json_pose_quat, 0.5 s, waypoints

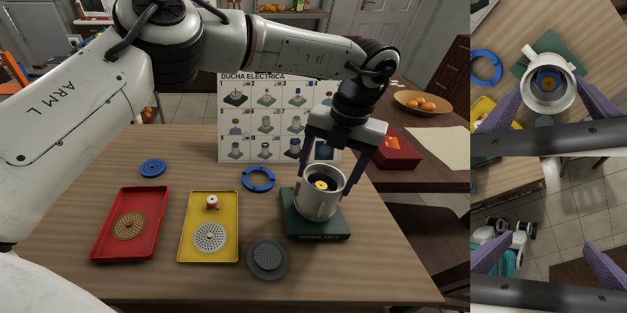R 301 -322 403, 0 0 -100, 0 -100 0, 128. L 545 12 141, 0 0 -100, -13 -99 0, 92. Base. Head 27 41. Camera 145 38 510, 67 34 -65, 45 -89 0
{"right": {"position": [0.301, -0.322, 0.403], "rotation": [0.000, 1.000, 0.000, 0.000], "gripper": 0.128}, "left": {"position": [0.545, 0.012, 0.141], "rotation": [0.000, -0.998, 0.065, 0.000], "gripper": 0.092}, "base": [0.000, 0.000, 0.000], "head": [0.470, 0.714]}

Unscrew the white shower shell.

{"left": {"rotation": [0.000, -0.872, -0.490, 0.001], "gripper": 0.082}}
